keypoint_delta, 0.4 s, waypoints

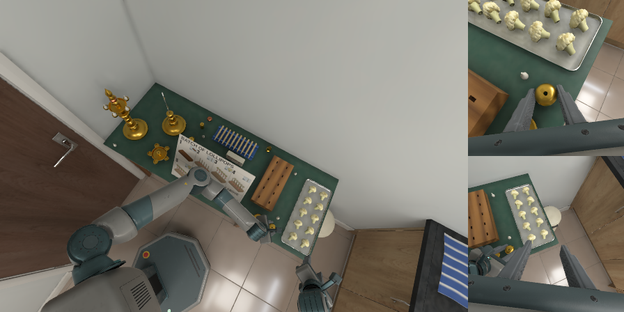R 382 887 -121, 42 87 26, 53 0 -85, 60. L 310 1203 28, 49 87 7, 14 0 -99, 45. Base. Camera 1227, 8 94 34, 100 -9 0

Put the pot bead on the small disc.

R500500500500500500500500500 L498443501501499514499499494 B500500500
